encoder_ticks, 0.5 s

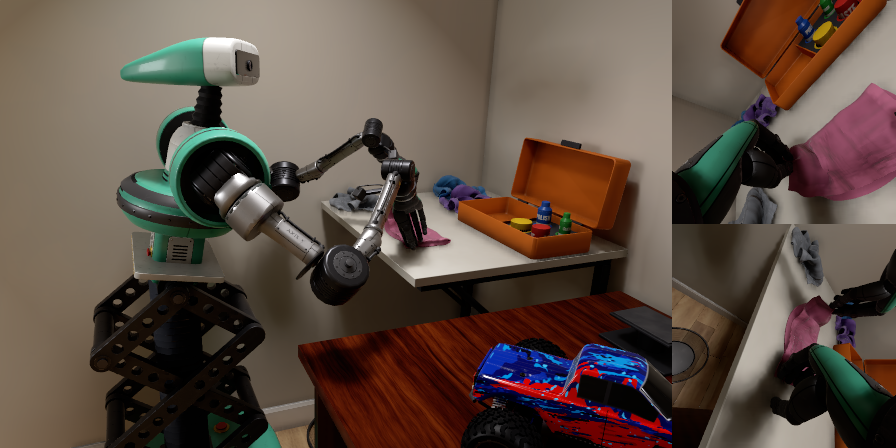R joints 54 33 -36 108 53 -87 -30, 544 -116 20, 25 -24 -94, 36 92 -15, 28, tips 15 25 124, 21 68 126, 4 68 125, -12 69 122, -28 71 109. L joints 69 13 -43 92 16 -104 34, 613 75 83, 2 21 -98, -100 2 -2, 0, tips 14 -42 124, 21 -56 126, 5 -49 124, -12 -47 122, -28 -49 109. Torso joints 189. Base. Camera -102 -1298 498, 33 89 -31, 94 -35 1
2667,2427,1641,3282,2655,1060,1709,28,15,25,124,21,68,126,4,68,125,-12,69,122,-28,71,109,2836,2197,1554,3100,2229,870,2435,0,14,-42,124,21,-56,126,5,-49,124,-12,-47,122,-28,-49,109,189,0,0,2048

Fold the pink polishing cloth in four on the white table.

2684,2425,1647,3279,2671,1037,1713,34,15,26,124,21,79,127,4,68,125,-12,69,122,-28,71,109,2844,2190,1546,3097,2229,867,2424,0,16,-51,121,20,-49,124,5,-48,124,-12,-47,122,-28,-49,109,189,0,0,2048
